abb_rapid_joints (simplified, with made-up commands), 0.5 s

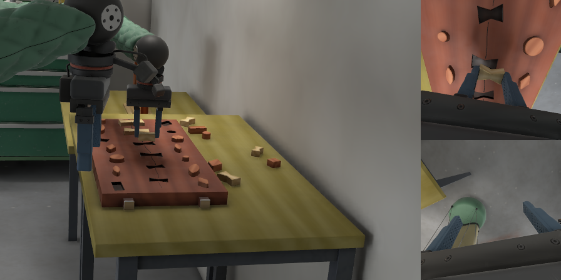R joints 96 88 -77 132 -77 104 -135, 493 -465 234, 0 0 -100, 0 -100 0, 110. L joints 85 62 -89 133 86 -89 -15, 562 245 61, 0 0 -100, -100 -7 0, 41. Torso joints 627. Base. Camera 605 -1499 568, 7 96 -28, 100 -5 8
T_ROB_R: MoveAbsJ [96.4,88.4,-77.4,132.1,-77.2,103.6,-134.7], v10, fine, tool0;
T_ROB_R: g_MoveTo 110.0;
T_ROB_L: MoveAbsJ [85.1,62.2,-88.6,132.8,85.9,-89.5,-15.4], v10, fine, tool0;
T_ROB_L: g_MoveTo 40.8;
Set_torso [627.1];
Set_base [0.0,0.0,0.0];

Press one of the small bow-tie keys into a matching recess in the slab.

T_ROB_R: MoveAbsJ [95.7,88.4,-76.7,132.3,-77.2,103.5,-134.6], v10, fine, tool0;
T_ROB_L: MoveAbsJ [85.2,46.4,-89.0,127.8,85.5,-90.0,-5.4], v300, fine, tool0;
T_ROB_L: g_MoveTo 30.8;
Set_torso [627.9];
Set_base [-0.1,0.0,0.0];
